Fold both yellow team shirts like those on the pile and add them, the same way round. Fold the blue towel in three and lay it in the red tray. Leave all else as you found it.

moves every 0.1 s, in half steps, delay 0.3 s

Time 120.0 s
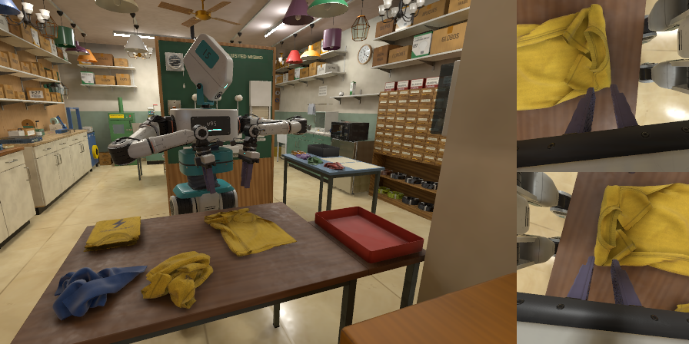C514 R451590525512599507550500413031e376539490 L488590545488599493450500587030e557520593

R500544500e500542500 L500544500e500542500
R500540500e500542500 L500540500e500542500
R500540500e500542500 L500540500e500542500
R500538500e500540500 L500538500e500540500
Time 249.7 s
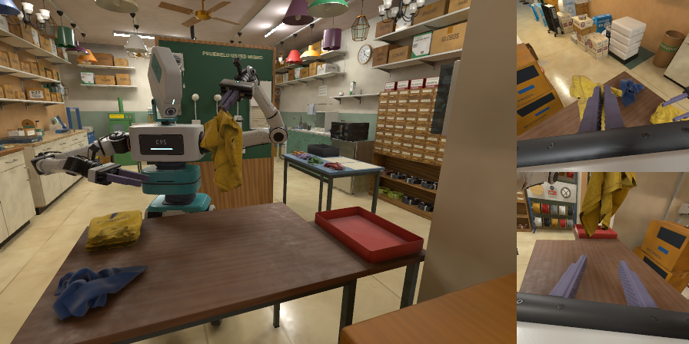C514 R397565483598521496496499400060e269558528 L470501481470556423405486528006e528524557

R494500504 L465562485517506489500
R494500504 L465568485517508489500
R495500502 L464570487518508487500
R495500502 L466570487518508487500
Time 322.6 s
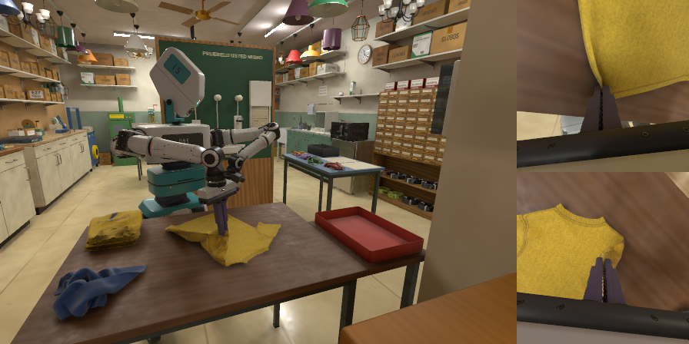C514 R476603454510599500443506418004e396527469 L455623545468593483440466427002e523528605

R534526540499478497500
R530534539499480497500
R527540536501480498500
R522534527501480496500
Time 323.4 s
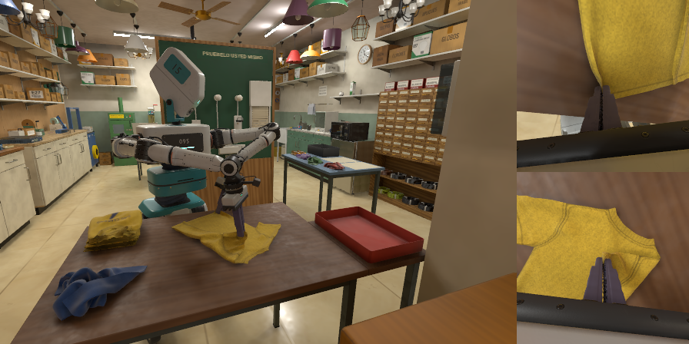C514 R489614469513599505473509404004e407536476 L455623545468593483440466427002e523528605

R500500500
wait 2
R501506503
R503512503500498500500
R506520507500496500500
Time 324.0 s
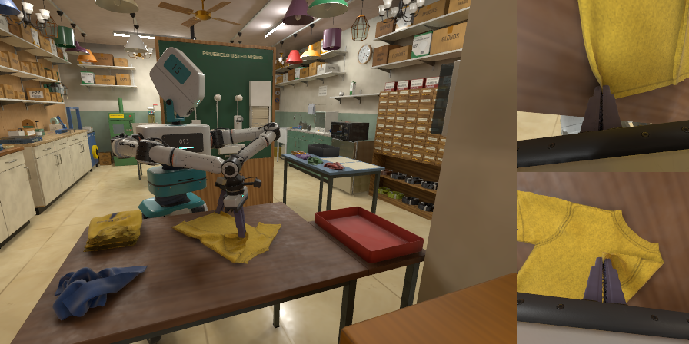C514 R489614470513599506475509404004e407536477 L455623545468593483440466427002e523528605

R509526510500496500500
R510528512
R508522512500498500510
R507512511500496500505
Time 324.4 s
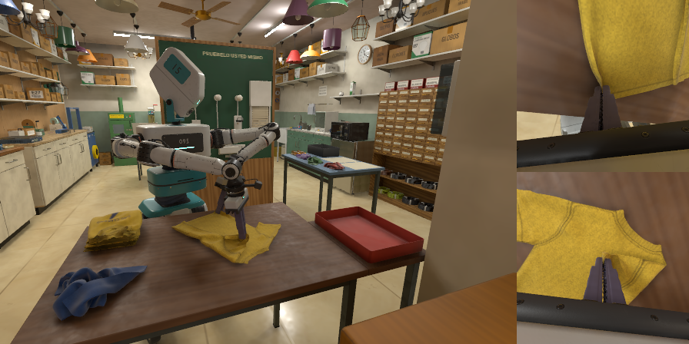C514 R490617471513599506477509403004e409539478 L455623545468593483440466427002e523528605

R503504510500498500513
R501502509
R502500507500500500511
R502500507
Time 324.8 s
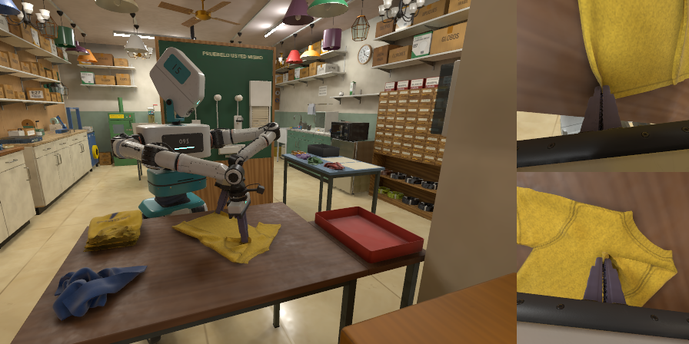C514 R492621473512599506478509403010e410541480 L455623545468593483440466427002e523528605

R503500510
R503500516
R504498523
R506496524
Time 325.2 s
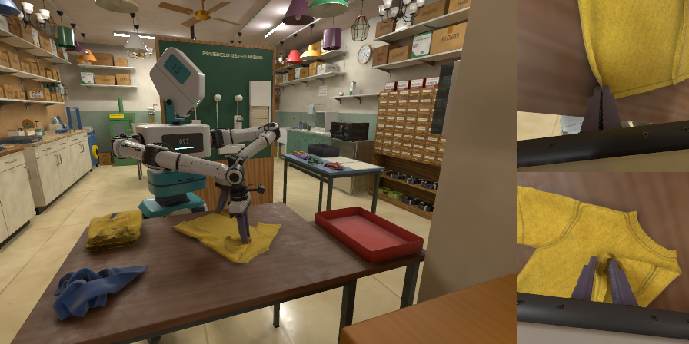C514 R492621475512599506478509403025e411540480 L455623545468593483440466427002e523528605

R505494521500500500503
R503486514
R502472505500500500504
R501454498
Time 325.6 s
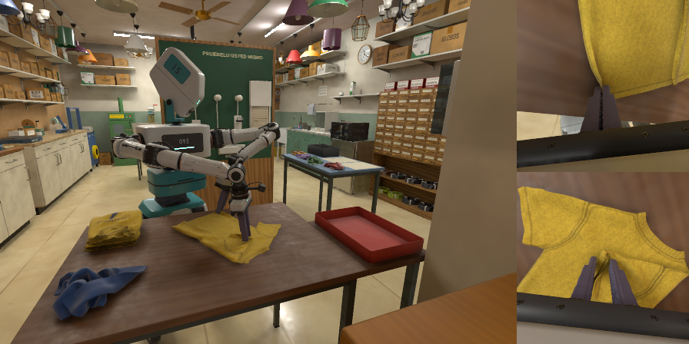C514 R493621479512599506478509403025e411540481 L455623545468593483440466427002e523528605

R499440497
R499438497
R498448499500500500503
R492462499501490498500
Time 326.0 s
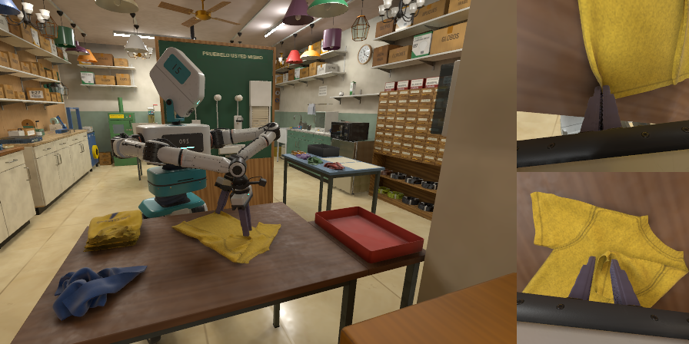C514 R493613480512599506478509403029e411534480 L455623545468593483440466427002e523528605

R483472500500478496500
R467478498500472496500
R449480498500470496500e443474457
R431482496500470496500
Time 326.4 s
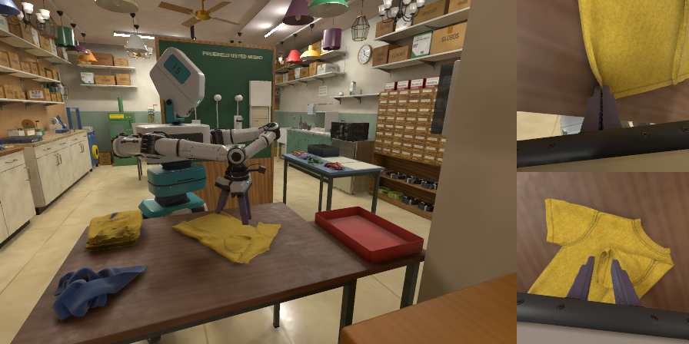C514 R492603480513599507483509402032e407529478 L455623545468593483440466427002e523528606

R416484496500470496503
R407486497500468496500
R399486496500468496504
R393486496500470496500
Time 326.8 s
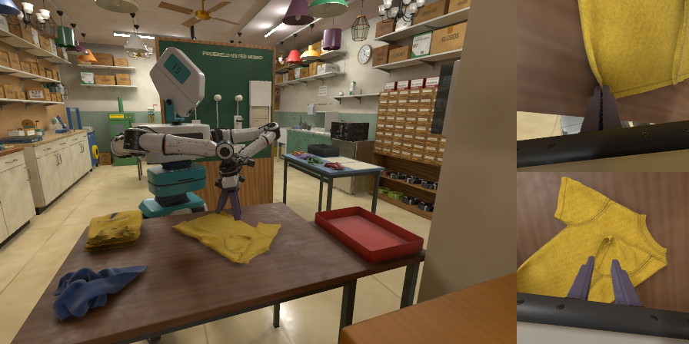C514 R480599480516598508506508400032e392524467 L455623545468593483440466427002e523528605

R389488495500470496505
R389490495501468498500
R393490496501468498500
R399492496501470498500e399504496
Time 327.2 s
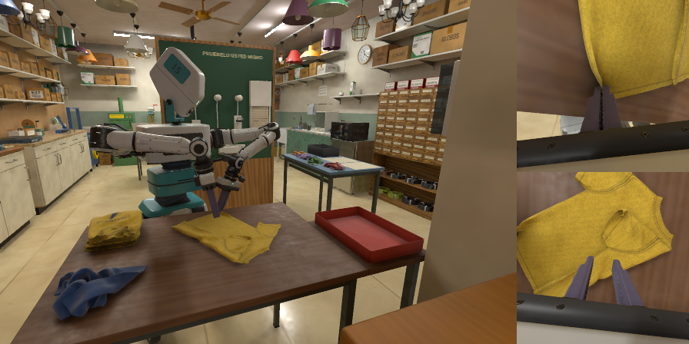C514 R458596479518598511529505405037e368523459 L455623545468593483441466427002e523528606

R405494497499470497500
R418494497499468497503
R430496497500468496500
R448498497501470496500
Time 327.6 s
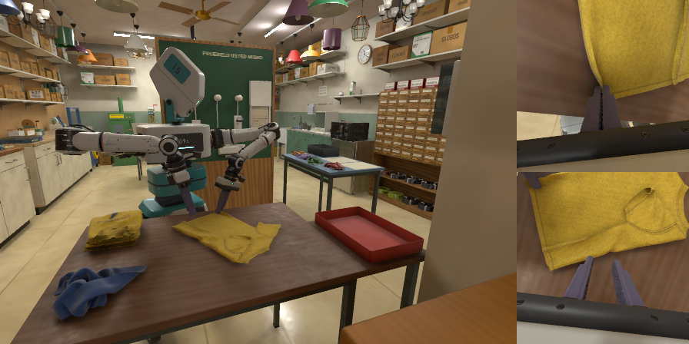C514 R435594478519597515551503414037e346524458 L455623545468593483440466427002e523528606

R464498499501470498500
R483498500498478499500
R494500500
hold
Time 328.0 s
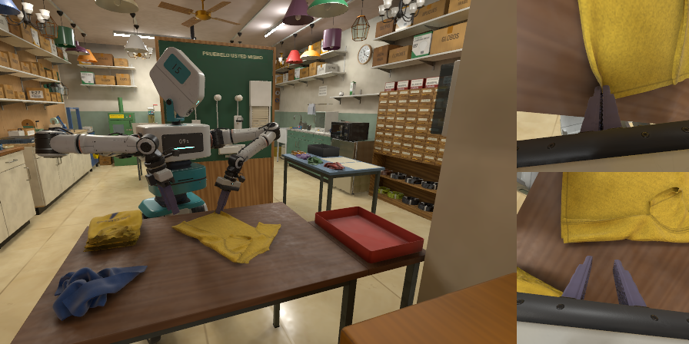C514 R422593478519597518567500426040e335527459 L455623545468593483440466427002e523528605

hold
L499492497505500498500
L497484497509502493500
L492474493512502490500
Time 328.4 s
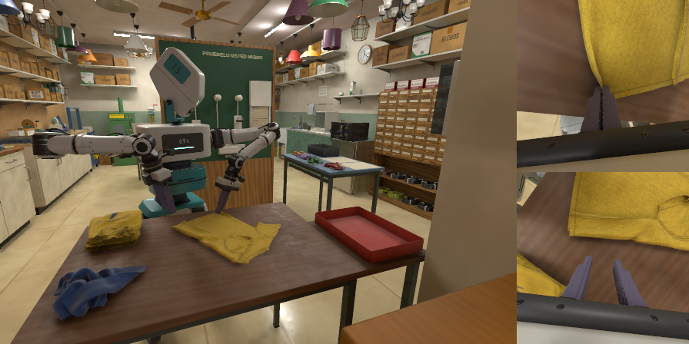C514 R420592478518597519574499433040e333527459 L455623545468593483440466427002e523528605

L487466489512502490500
L486466486511502489500
L485472484510502491500
L482478478510502491500
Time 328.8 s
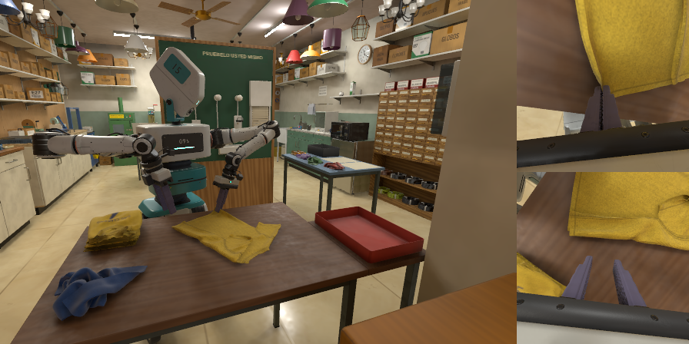C514 R420592478518597519574500433040e333527459 L454619543473596490438475426002e521522596

L479484471510502491500
L474488467508502490500
L473494464508502490500
L475502465506502489500
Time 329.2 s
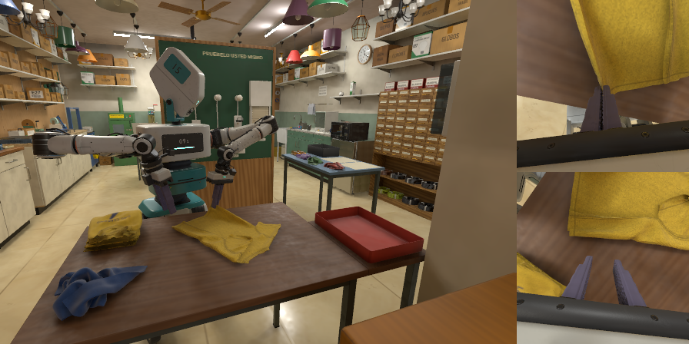C514 R420592478518597519574499433040e333527459 L450613539480598498435486425002e515517583

L475510465505502491500e457496437
L478518468505502493500
L481522471503500493500
L486522480503500493500
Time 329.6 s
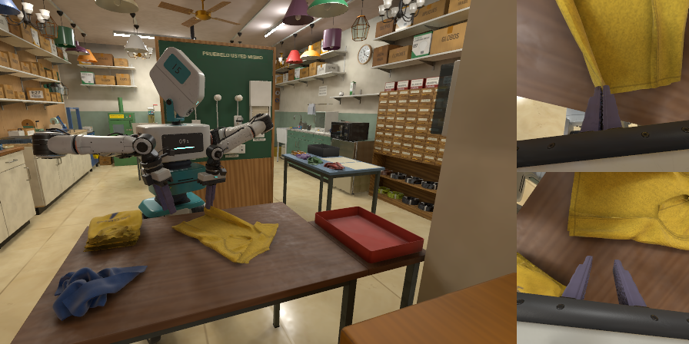C514 R420592478518597519574499433040e333527459 L445612532487599504434494425002e509515571

L490522486502502494500
L493522491504502495500
L495522492504500495500
L494516493502500494500
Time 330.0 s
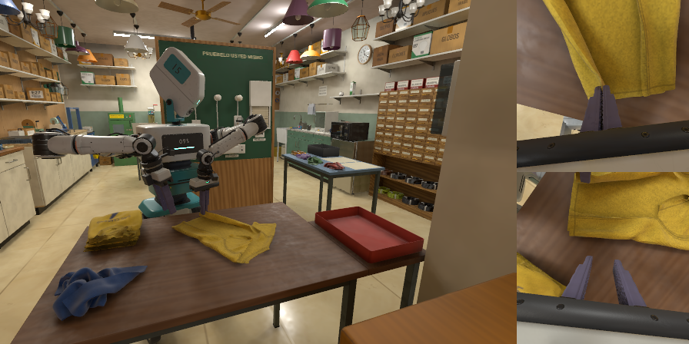C514 R420592478518597519574499433040e333527459 L441617526493599508433501426002e500517559

L494512493502500494510
L494506493503500497507
L494502493503500499515
L494498493500500500500
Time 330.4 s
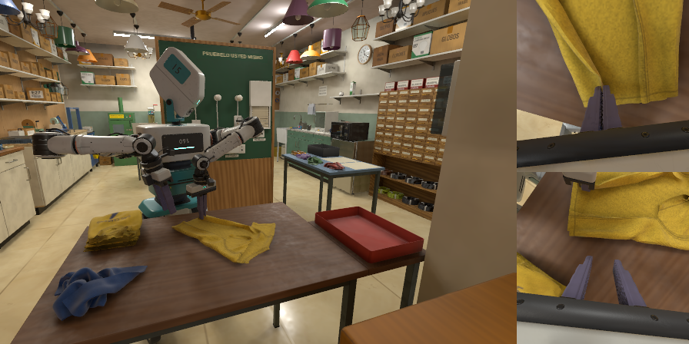C514 R420592478518597519574499433040e333527459 L440621524497599510433505426002e497519555

L494498493498500499514
L496496494
L496492494500500500506
L496476492497500501500
